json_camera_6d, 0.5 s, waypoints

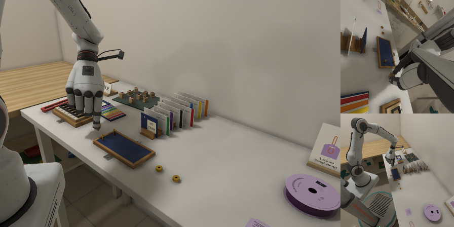R -256 24 818, -12 92 38, 26 40 -88, 0, tips 31 49 177, 29 83 180, 8 57 91, -14 53 84, -30 53 77. Base. Camera 444, 4 -90 -44
{"arm": {"position": [-0.256, 0.024, 0.818], "rotation": [0.957, 0.012, 0.289, 0.260, 0.396, -0.881], "gripper": 0.000, "thumb": [0.031, 0.049, 0.177], "index": [0.029, 0.083, 0.180], "middle": [0.008, 0.057, 0.091], "ring": [-0.014, 0.053, 0.084], "little": [-0.030, 0.053, 0.077]}, "base": [0.000, 0.000, 0.000]}

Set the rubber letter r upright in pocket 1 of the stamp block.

{"arm": {"position": [-0.267, 0.022, 0.817], "rotation": [0.834, 0.318, 0.450, 0.314, 0.398, -0.862], "gripper": 0.000, "thumb": [0.031, 0.054, 0.176], "index": [0.029, 0.077, 0.178], "middle": [0.008, 0.057, 0.091], "ring": [-0.014, 0.053, 0.083], "little": [-0.029, 0.053, 0.077]}, "base": [0.000, 0.000, 0.000]}
